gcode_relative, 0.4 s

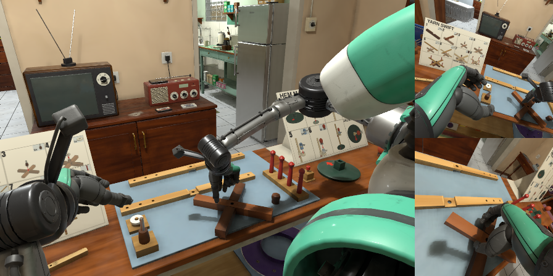R 506 -96 66, 1 -1 -100, 40 -92 1, 42, tips 15 19 124, 24 75 125, 6 76 125, -10 40 66, -21 39 59. L 442 262 285, 7 -79 -61, -100 -9 0, 48, tips 15 -15 124, 21 -78 125, 4 -78 125, -12 -79 122, -27 -81 109. Base. Camera 62 443 552, 61 -68 -40, -75 -66 -2

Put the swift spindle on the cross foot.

T1 G91 G1 X6.9 Y59.0 Z15.1 A6.2 B-9.6 C6.5 S41.6
T2 G91 G1 X0.0 Y0.0 Z0.0 A0.0 B0.0 C0.0 S47.9
